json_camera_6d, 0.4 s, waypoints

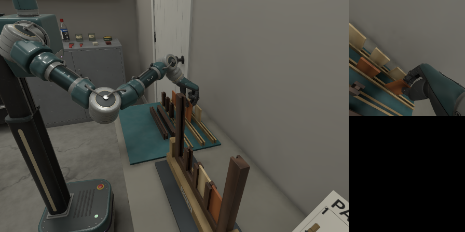R 70 -55 965, 5 93 36, 94 -16 29, 1, tips 15 39 125, 24 55 125, 6 55 126, -10 41 60, -21 40 54. Base. Camera 571, 1 -86 -51
{"arm": {"position": [0.070, -0.055, 0.965], "rotation": [-0.325, -0.324, 0.889, 0.944, -0.158, 0.288], "gripper": 0.001, "thumb": [0.015, 0.039, 0.125], "index": [0.024, 0.055, 0.125], "middle": [0.006, 0.055, 0.126], "ring": [-0.010, 0.041, 0.060], "little": [-0.021, 0.040, 0.054]}, "base": [0.000, 0.000, 0.000]}

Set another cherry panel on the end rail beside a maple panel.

{"arm": {"position": [0.082, -0.061, 0.866], "rotation": [-0.324, -0.324, 0.889, 0.945, -0.155, 0.288], "gripper": 0.000, "thumb": [0.016, 0.054, 0.119], "index": [0.022, 0.049, 0.123], "middle": [0.006, 0.048, 0.123], "ring": [-0.010, 0.042, 0.057], "little": [-0.021, 0.041, 0.052]}, "base": [0.000, 0.000, 0.000]}
